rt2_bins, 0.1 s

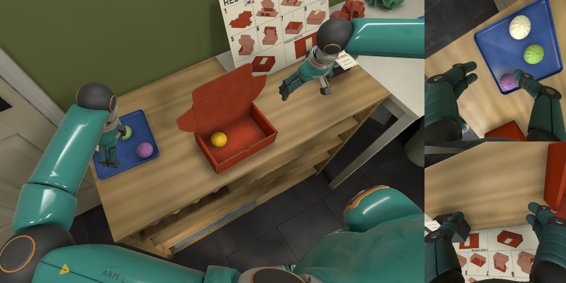R 562 -15 929, 22 -5 -97, -14 99 -9, 112, tips 0 -65 146, 12 64 147, -12 64 146. L 447 558 904, 4 21 -98, 98 -18 0, 64, tips 0 41 146, 12 -40 146, -12 -40 147. Base. Camera 88 290 1531, 48 -1 -88, -12 -99 -5

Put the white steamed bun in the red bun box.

0 128 128 128 128 128 128 28 128 128 128 128 128 128 128 128 128 139 141 127 126 128 137 125 128 128 128 128 128 128 128 128 128 128 128 128
